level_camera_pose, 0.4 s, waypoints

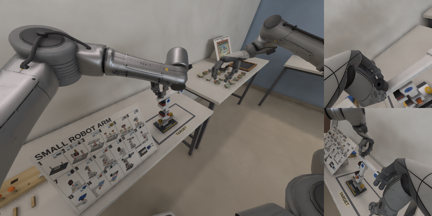R 306 283 556, -23 96 -14, -93 -18 31, 38, tips 14 23 134, 25 78 135, 7 77 136, -11 43 72. L -12 352 515, -3 100 1, 66 3 -75, 23, tips 15 -31 134, 26 -71 135, 7 -70 135, -11 -47 60. Base. Camera 634, 0 66 75, 100 0 0
R576571389477596486407482531038t500500500i500500500m500500500r500500500 L497588379497600501566503425023t500500500i500500500m500500500r500500500 B500500500

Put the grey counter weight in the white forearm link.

Rm500501500r500500499 L497590379497600501566503425009t501483496i498508498m500508497r500501500
